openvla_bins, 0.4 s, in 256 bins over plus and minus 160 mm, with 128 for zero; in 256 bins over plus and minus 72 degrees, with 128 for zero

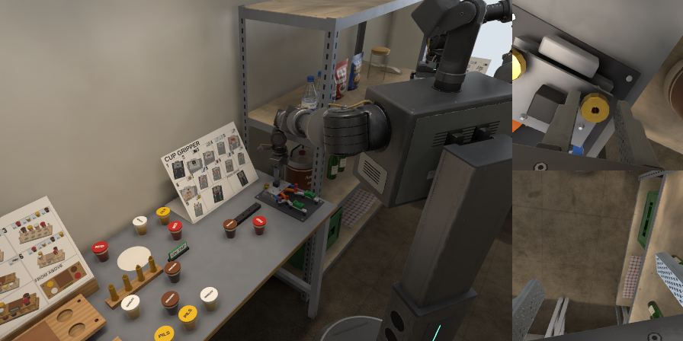R 643 -283 1329, 2 83 55, -94 -17 29, 110. L 102 25 1615, 1 83 55, 42 -51 75, 34. Base. Camera 983, -1 -83 -55

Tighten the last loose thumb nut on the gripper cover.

128 128 128 128 128 128 255 128 128 128 127 59 82 79 128 128 128
